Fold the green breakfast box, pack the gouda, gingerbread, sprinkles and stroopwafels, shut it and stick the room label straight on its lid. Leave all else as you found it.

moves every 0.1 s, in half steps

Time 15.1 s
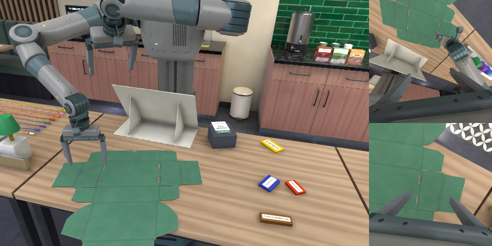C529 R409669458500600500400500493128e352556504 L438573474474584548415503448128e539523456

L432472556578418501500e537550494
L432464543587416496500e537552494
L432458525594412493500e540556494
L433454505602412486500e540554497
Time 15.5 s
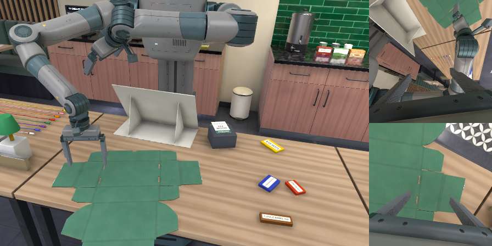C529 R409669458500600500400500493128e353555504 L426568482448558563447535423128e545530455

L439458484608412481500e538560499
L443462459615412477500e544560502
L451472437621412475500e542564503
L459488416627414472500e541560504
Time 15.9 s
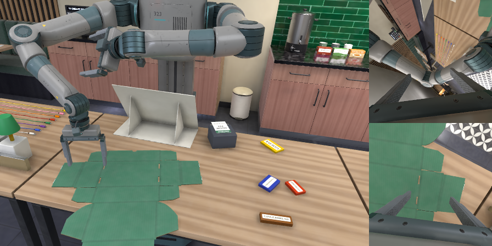C529 R408669458500600500400500493128e352555504 L416562477422527556490583446128e552539455

L473514399630416470500e546562508
L487534384634418469500
L502560374637418469500
L518588371638418470500
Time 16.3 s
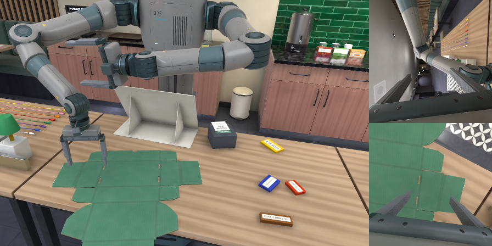C529 R409669458500600500400500493128e352555504 L412566459404510528516597520128e560548456

L536616374638418470500
L555640383637418469500
L573664398635418470500
L590682417631418471500e541546517
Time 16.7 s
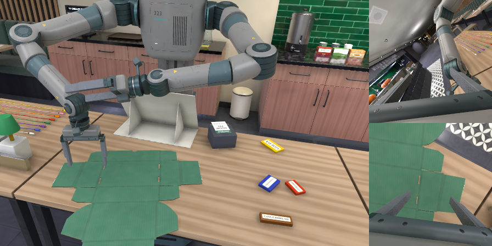C529 R409669458500600500400500493128e352555504 L419587439402519492503549587128e567556458

L605694441627416472500e540546518
L619702463620416470500e536538517
L630702491614416467500e530532516
L634694514605418465500e523528514
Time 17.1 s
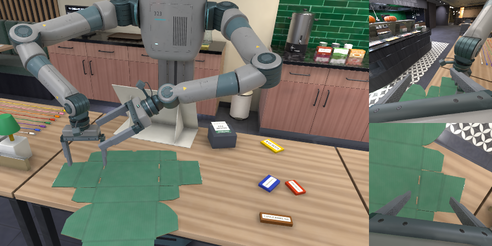C529 R409669458500600500400500493128e352556504 L437620431417548472461485591128e574564462

L632680537592422463500e513520509
L627660552579430460500e504512505
L620636563570436458500e496506501
L613614569558444457500e487502498
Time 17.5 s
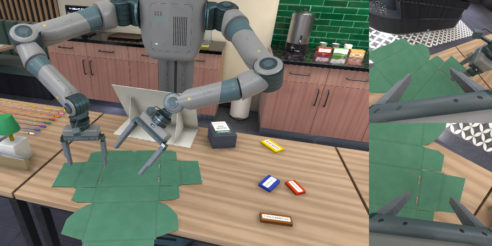C529 R409669458500600500400500493128e352556504 L458648437442577473424461552128e577568464

L605594573550450457500e483502496
L600576572543458458500e482498494
L593560571537462460500e479498494
L584546567531468463500
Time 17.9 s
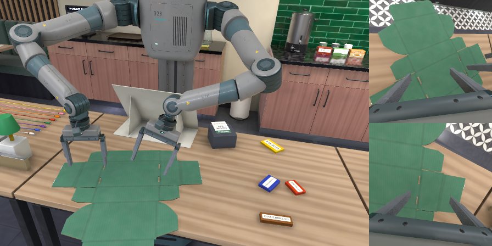C529 R409669458500600500400500493128e352556504 L474662449468593484406471519128e575568463

L578536562527472464500
L571528558522476468500
L564520550519478470500
L555514545516482476500
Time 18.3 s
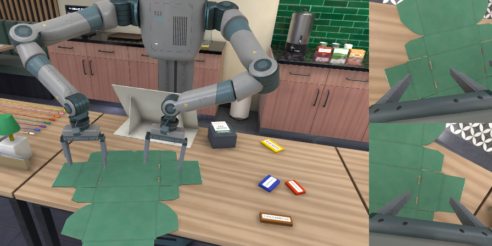C529 R409669458500600500400500493128e352556504 L486668458488599494401488501128e573569463

L545508537511486480500
L536504530510490484500
L525502520506492489500
hold
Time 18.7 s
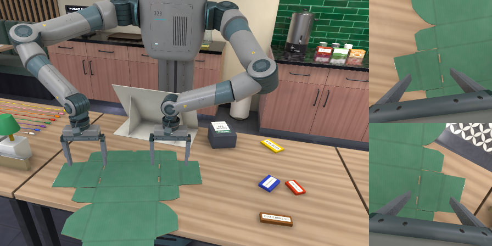C529 R409669458500600500400500493128e352556504 L492669464499600500400499494128e572569463

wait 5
L503498503
hold
hold
L503498503
hold
hold
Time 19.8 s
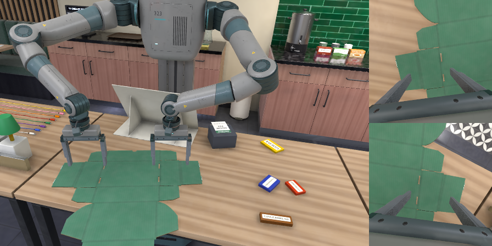C529 R409669458500600500400500493128e352556504 L493669464500600500400500493128e572569463

R503536500 L503534503e487516503
R502568499 L503566503
R503582500 L503578503
R500564500 L502564499
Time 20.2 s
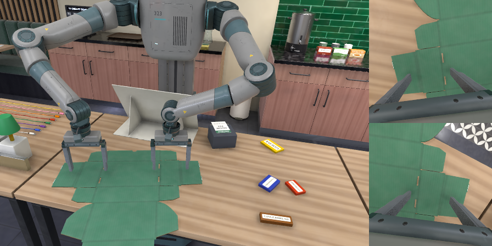C529 R409677458500600500400500493128e355561503 L493677464500600501400500493128e570574464

R501536502498498501500 L503536500499500498500
R503514500 L504516499
R515512495501502502500 L517508483499506498500
R529512491501506502500 L531508465500510500500
